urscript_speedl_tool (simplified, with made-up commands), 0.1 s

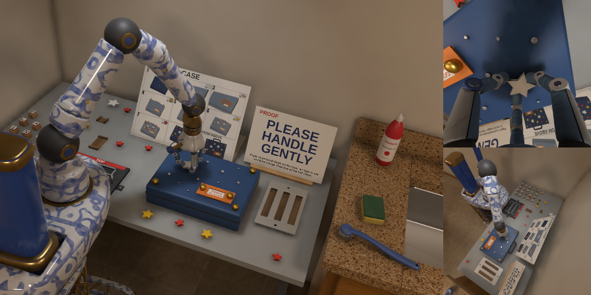R -9 1114 1259, 0 100 -1, -25 1 97, 35, tips 0 -25 147, 21 12 147, -23 14 146. Base. Camera 1215, 6 63 77, 100 -9 0

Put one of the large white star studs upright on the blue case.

speedl(in_tool([0.000, 0.000, 0.000, 0.00, 0.00, 0.00]), a=5)
rq_move(218)
set_thumb([0.000, 0.000, 0.000])
set_index([0.000, 0.000, 0.000])
set_middle([0.000, 0.000, 0.000])
set_base([0.000, 0.000, 0.00])
